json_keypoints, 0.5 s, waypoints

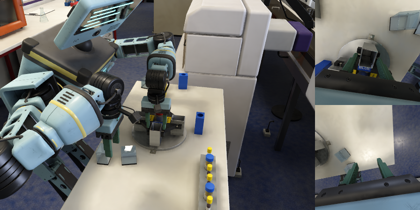R 329 -319 196, -1 1 -100, -1 -100 -1, 55. L 417 -50 100, 1 -1 -100, -100 -1 -1, 55. Base. Camera 575 -911 727, -15 84 -52, 98 18 1
{"right": {"points": [329.7, -319.4, 316.3, 329.4, -281.0, 196.5, 328.7, -356.4, 196.1]}, "left": {"points": [415.7, -49.7, 220.4, 378.9, -50.7, 100.1, 454.3, -50.0, 100.6]}, "base": [0.0, 0.0, 0.000]}

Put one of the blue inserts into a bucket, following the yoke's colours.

{"right": {"points": [329.4, -319.4, 316.4, 329.2, -281.0, 196.6, 328.5, -356.4, 196.2]}, "left": {"points": [488.1, 4.2, 254.5, 454.8, 3.5, 134.2, 523.2, 3.6, 134.8]}, "base": [-0.3, 0.1, 0.000]}
